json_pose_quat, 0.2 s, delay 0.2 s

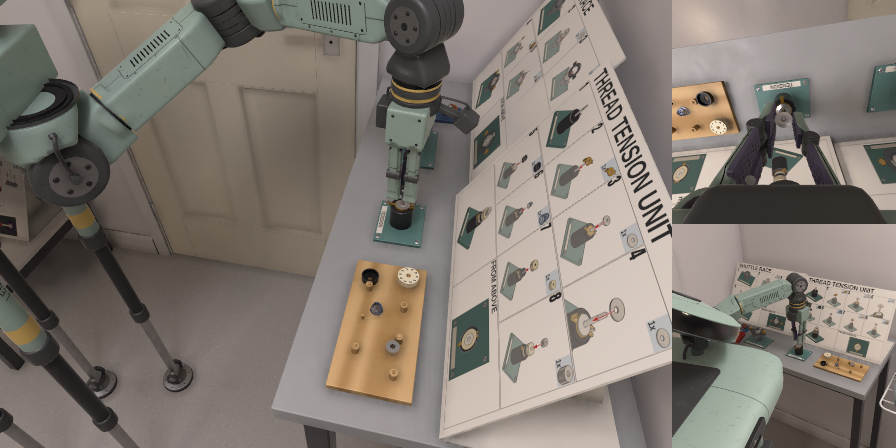R 758 -59 87, 0 0 -100, 39 92 0, 21. Camera 642 -589 529, 1 71 -70, 100 -4 -2
{"arm": {"position": [0.758, -0.059, 0.087], "rotation": [0.001, -0.200, -0.980, -0.002], "gripper": 0.021}}

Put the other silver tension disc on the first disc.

{"arm": {"position": [0.759, -0.059, 0.079], "gripper": 0.016}}
